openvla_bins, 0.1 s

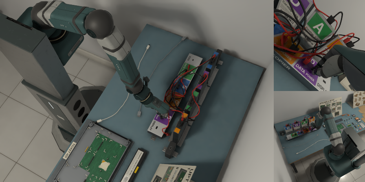R 119 116 1471, 12 55 83, 87 34 -35, 0, tips 16 36 126, 16 53 126, 6 45 63. Base. Camera 1431, -7 -44 -89

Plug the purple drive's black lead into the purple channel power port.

128 128 127 128 128 128 1 128 128 128 128 128 128 128 128 128 128 128 128
